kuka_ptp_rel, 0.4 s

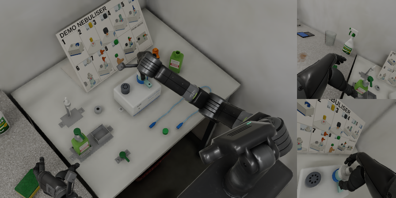R joints 43 16 -27 90 -4 -102 53, 575 -238 153, 4 -5 -100, 78 -62 6, 57, tips 15 11 124, 24 83 125, 6 84 125, -10 40 61, -22 39 55. L joints 0 30 11 136 31 -72 76, 440 263 231, 53 -63 -57, -77 -64 0, 96, tips 15 12 123, 21 -106 124, 4 -106 125, -13 -107 122, -28 -104 102. Torso joints 396. Base. Camera -25 366 1322, 35 -39 -85, -69 -73 5

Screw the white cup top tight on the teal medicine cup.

R: PTP_REL {A1 -1.00, A2 10.50, A3 3.00, A4 0.49, A5 32.32, A6 17.16, A7 -39.92}
R: GRIP(56.3)
R: SET_ring({ring_x 0.1, ring_y 0.0, ring_z 2.6})
R: SET_little({little_x -0.4, little_y 0.4, little_z 1.2})
L: PTP_REL {A1 -0.02, A2 0.01, A3 0.03, A4 -0.05, A5 0.05, A6 0.05, A7 -0.03}
